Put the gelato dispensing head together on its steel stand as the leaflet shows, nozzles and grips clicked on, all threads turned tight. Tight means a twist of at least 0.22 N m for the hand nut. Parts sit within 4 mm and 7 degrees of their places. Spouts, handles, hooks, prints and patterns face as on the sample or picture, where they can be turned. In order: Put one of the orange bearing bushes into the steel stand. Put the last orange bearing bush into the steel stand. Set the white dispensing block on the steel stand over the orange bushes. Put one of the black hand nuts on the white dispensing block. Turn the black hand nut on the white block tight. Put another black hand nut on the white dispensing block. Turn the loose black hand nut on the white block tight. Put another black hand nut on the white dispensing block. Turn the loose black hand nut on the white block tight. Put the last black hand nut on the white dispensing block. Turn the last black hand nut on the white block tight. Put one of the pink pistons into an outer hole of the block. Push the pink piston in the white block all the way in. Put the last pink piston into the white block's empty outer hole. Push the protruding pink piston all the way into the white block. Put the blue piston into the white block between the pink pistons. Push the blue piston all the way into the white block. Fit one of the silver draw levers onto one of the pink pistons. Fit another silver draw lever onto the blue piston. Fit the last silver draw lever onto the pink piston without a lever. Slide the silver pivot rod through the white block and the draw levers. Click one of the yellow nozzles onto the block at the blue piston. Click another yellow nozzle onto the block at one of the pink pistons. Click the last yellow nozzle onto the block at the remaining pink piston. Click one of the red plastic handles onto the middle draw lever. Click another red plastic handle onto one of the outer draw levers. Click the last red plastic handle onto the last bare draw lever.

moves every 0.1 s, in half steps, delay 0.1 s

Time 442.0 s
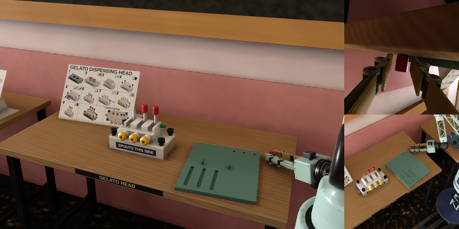C523 R615682569454526585412501452039e678554543

hold
hold
hold
hold
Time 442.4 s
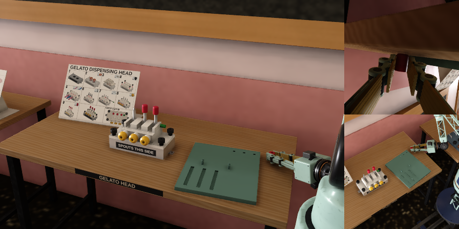C523 R615682569454526585412501452024e678554544

hold
hold
R500500500500500500490
hold
hold
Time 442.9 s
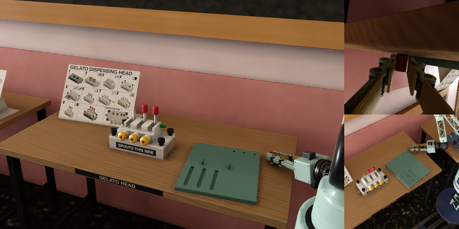C523 R615682569454526585412501452023e678554544

hold
hold
R500488500
R500470500
R500440500
